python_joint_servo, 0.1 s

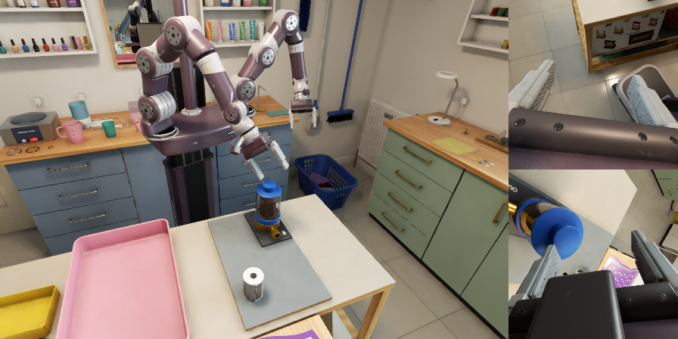R joints -25 9 34 106 -13 -6 -81, 480 10 1144, 54 27 -80, 69 40 61, 94. L joints 80 38 -9 137 53 47 10, 237 414 1109, 54 -35 -77, -64 -76 -10, 94. Torso joints 861. Base. Camera 1068 -531 1654, -66 53 -54, 61 79 1
right.servo_j([-0.429, 0.152, 0.593, 1.845, -0.221, -0.103, -1.422])
right.gripper.move(0.094)
left.servo_j([1.388, 0.657, -0.164, 2.383, 0.934, 0.829, 0.177])
left.gripper.move(0.094)
torso.move(0.861)
base.move(0.000, 0.000, 0.000)

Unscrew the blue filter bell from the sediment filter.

right.servo_j([-0.428, 0.190, 0.527, 1.760, -0.092, 0.214, -1.120])
